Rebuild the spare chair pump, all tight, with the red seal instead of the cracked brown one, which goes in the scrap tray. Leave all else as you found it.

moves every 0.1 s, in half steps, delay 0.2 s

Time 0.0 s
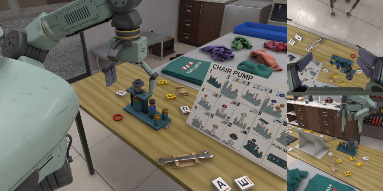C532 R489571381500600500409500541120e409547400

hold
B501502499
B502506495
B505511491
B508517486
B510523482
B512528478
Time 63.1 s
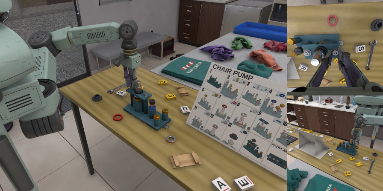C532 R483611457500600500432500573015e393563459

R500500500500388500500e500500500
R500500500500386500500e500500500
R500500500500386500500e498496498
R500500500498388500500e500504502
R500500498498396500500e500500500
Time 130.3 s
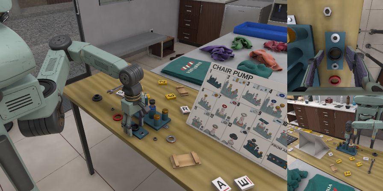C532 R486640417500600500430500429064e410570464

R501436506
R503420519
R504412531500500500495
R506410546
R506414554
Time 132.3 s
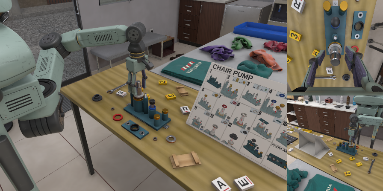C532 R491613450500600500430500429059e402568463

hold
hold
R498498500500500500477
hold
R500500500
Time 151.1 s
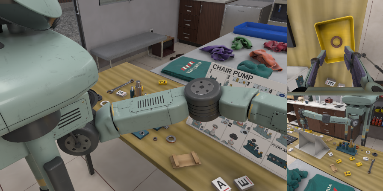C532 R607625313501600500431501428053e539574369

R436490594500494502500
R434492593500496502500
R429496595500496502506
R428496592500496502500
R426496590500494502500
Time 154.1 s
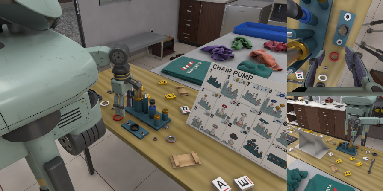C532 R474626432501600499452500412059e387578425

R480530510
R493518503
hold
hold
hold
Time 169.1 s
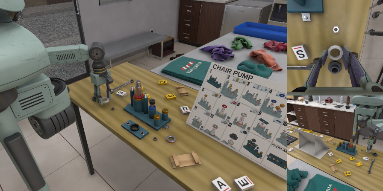C532 R446635466500600500430500429044e359579441

R561420479
R574424473
R579432472
R582434473
R580438472
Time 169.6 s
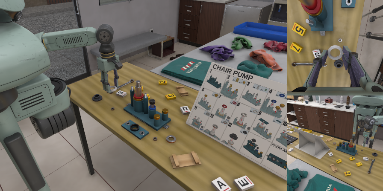C532 R460613461500600500430500429044e370567446

R583438471e582466530
R580442472e586482532
R576452474e581482523
R563470479
R546492484
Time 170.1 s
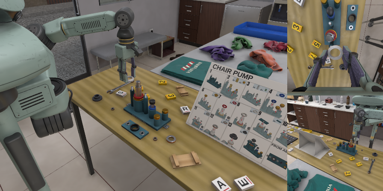C532 R482597453500600500430500429044e392556454

R526512491e526508513
R513522496e513522517
R504518499
hold
hold
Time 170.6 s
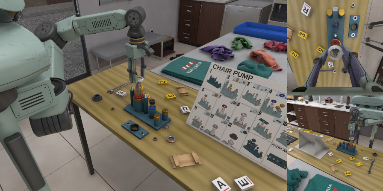C532 R491597450500600500430500429044e403555458

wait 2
R498510500
R498520498
R498530498
R498532500
R500526502
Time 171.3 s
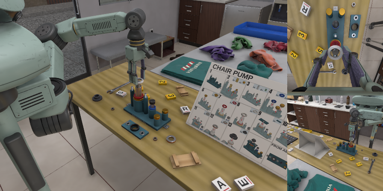C532 R491599450500600500430500429044e403557459

R500522500
R500526500
R500534500
R500542500
R500544500
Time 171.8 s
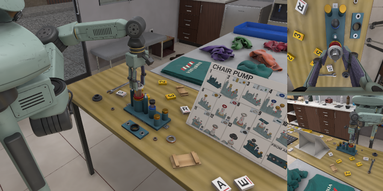C532 R491606450500600500430500429044e402560460

R500534500
R500522500500500500515
hold
hold
R500500500
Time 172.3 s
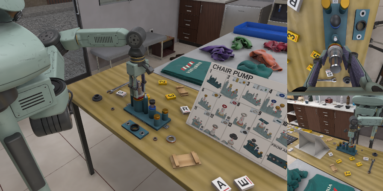C532 R491616450500600500430500429045e401564461

hold
hold
hold
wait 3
R500486500
R500468500
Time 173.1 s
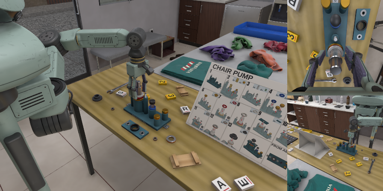C532 R491617450500600500430500429059e401564461

R500442500
R500422500
R500422500
R499436496
R499454484
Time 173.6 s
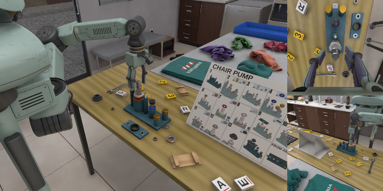C532 R491603450500600500430500429059e402559460

R496474467
R494506444
R491536427500500500505e499508504
R489560417e502520511
R489572419e512538521
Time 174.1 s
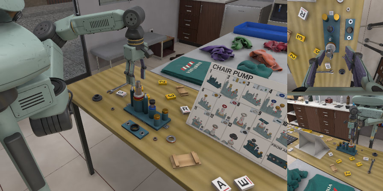C532 R490597441500600500430500429059e403554457

R490584421e523550529
R491590427e526544525
R494588444e521526516
R496584458
R498564477
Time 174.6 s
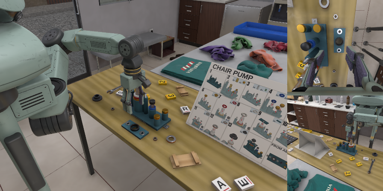C532 R487618421500600501430500429064e407563462

R498542489
R498520498
hold
hold
hold
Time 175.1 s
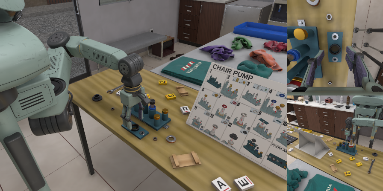C532 R486630416500600500430500429064e410567464

R500508500
R500520500
R500536500
R500546500
R500536500
R500522500
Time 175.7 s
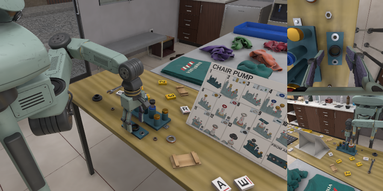C532 R486636416500600500430500429064e410568465

R500510500
hold
hold
R500500500500500500479
hold
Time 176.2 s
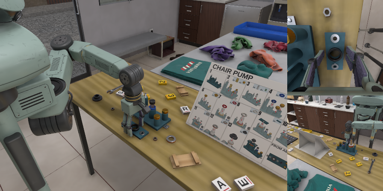C532 R486640416500600500430500429064e411571466

hold
hold
hold
hold
hold
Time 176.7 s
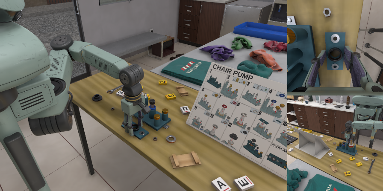C532 R486640416500600500430500429051e411571466

hold
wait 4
R500492500
R500484500
R500474500
R500466500
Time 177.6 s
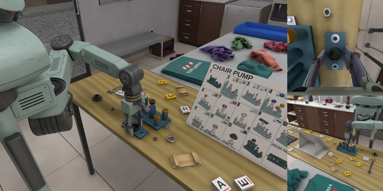C532 R486640416500600500430500429051e411570466

R500456502
R499448504
R502438511
R503426519
R505414529
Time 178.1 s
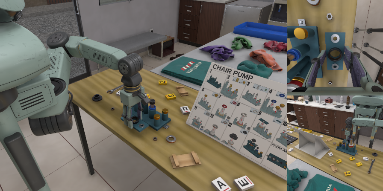C532 R486629417500600500430500429051e409567464

R505408540
R507410552
R507416560
R509424571
R509438573
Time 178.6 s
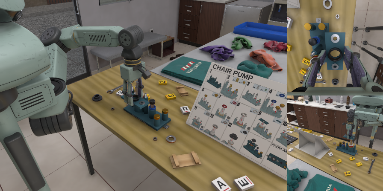C532 R488606427500600500430500429051e405561461

R509456573
R508478565
R508498552
R507510540
R504514523
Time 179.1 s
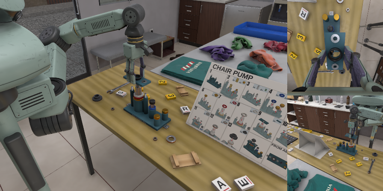C532 R490594445500600500430500429051e405560461

R502512511
hold
R500502500
hold
hold
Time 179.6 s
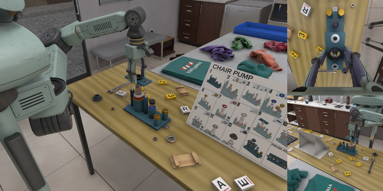C532 R491597450500600500430500429051e405562462

hold
R500504500
R500512500
R500522500
R500528500
R500526500
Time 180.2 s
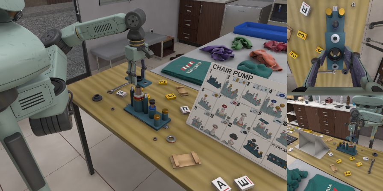C532 R491600450500600500430500429051e405563462

R498522500
R498516500
R500514500
R500514500
R500516500
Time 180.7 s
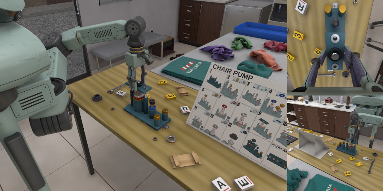C532 R491606450500600500430500429051e404567463

R500514500
R500512500
R500512500
R500514500
R500512500
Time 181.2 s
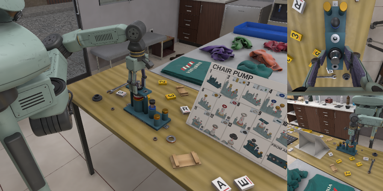C532 R491611450500600500430500429051e403569464

R500512500
R500510500
R500512500500500500513
hold
hold
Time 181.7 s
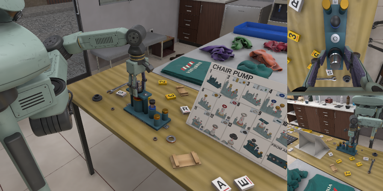C532 R491614450500600500430500429051e403570464

hold
hold
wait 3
R500488500
R500472500
R500448498
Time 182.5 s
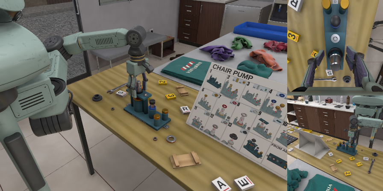C532 R491615450500600500430500429064e403571464

R500430498
R500428500500498500500
R500442498500496500500
R503458493500488500500
R505474483500480500500
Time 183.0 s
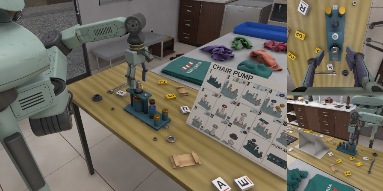C532 R491601450500600500430500428064e404564462

R510496469500472500500
R514510460500466500500
R516520456500462500500
R516524456498462500461e517490497
R516526458498464500500e520498502
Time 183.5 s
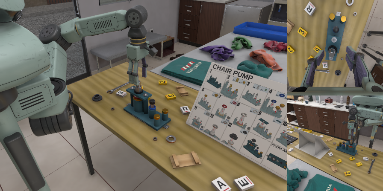C532 R493596444500600500446500416064e406557460

R516528458500464500500e523504506
R514528456500464500500e528512511
R514528456500464500500e532520514
R516526460500464500500e532520514
R516528458498462500500e531510508
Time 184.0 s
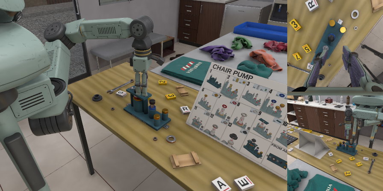C532 R497603432500600500478500403040e412557461

R516528456498462500500e531506506
R514528458500464500500e535512507
R516528458500464500500e534506504
R516530458500462500500e536508505
R514530460500462500500e538514505
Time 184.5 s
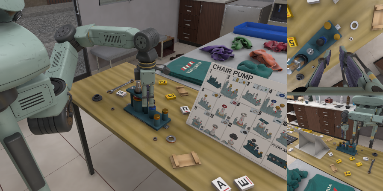C532 R501611421500600500511500401025e422560463

R514532460500462498500e538512503
R515532462500464500500e538512503
R513532462498464500500e542520504
R513536464498464500500e538520503
R513540466500462500500e538520503
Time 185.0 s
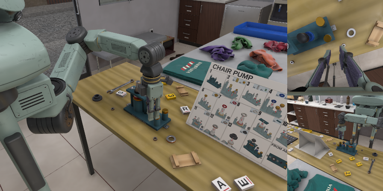C532 R505619410500600501544501410025e432562463

R511544474500462500500e536528503
R508544479500466498500e526524503
R502536488500476498500e514514501
R501524496500486500500
R500512498
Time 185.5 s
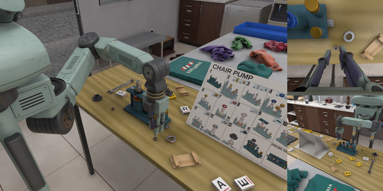C532 R508630402500600500571500430025e442568464

hold
hold
hold
R500506502
R500516500
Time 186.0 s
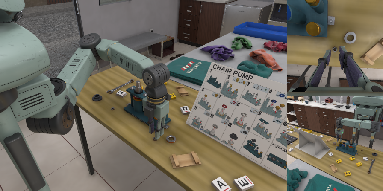C532 R508633402500600500575500434025e443569464

R500526500
R500530500
R500526500
R500516500
hold
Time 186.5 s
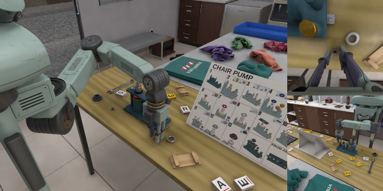C532 R508638402500600500575500434025e443571465

hold
R500500500500500500487
hold
hold
hold
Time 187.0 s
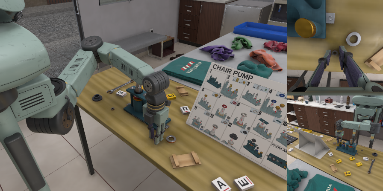C532 R508640402500600500575500434022e443572465

hold
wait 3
R500488500
R500476500
R500466502500498500500
R501462504500494500500
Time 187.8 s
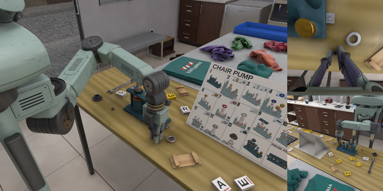C532 R508639402500600500575500434015e443572465

R499460508500484500500
R495458515500474500500
R493460525500468500500
R492460533500464500500
R491464539500462500500e461486501
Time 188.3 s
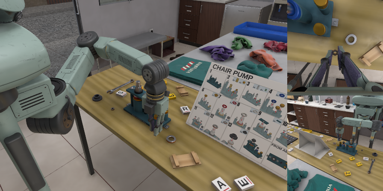C532 R507629403500600500582500443015e440566464

R490468541500464500500e466506506
R490470543500464502500e472518509
R490472545500464502500e468510506
R490472545500464500500e466492498
R490472545500464500500e462484495
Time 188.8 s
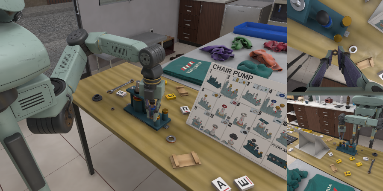C532 R505620414500600500596500473015e430565465

R490474545502464500500e465482493
R489476547502464500500
R489476547500464500500
R489476549500464500500
R489478547500466500500
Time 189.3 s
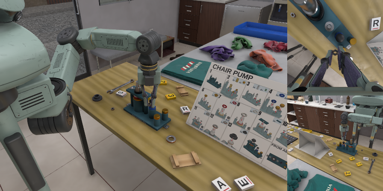C532 R502613426500600500600500506015e421562464

R489480547500466500500
R490486545500466500500
R491496539502470500500
R493506527502478500500
R497512514500486500500
